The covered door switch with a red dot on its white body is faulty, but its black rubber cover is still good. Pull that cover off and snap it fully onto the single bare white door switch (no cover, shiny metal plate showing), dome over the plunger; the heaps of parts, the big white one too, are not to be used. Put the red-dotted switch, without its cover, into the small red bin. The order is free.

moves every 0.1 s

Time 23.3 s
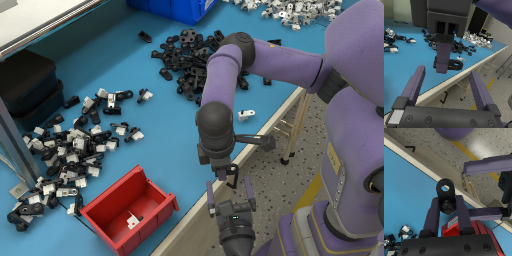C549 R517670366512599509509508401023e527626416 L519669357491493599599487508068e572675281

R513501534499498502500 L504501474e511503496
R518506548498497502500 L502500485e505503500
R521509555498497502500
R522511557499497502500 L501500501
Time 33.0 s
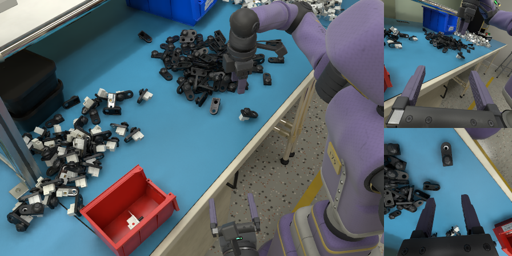C549 R530666430501600500523500403039e570637464 L520669349491493599599487508068e576675279

hold
hold
hold
hold
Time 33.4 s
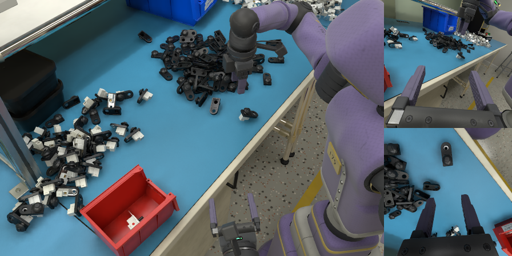C549 R530666430501600500523500403039e570637464 L520669349491493599599487508068e576675279

done
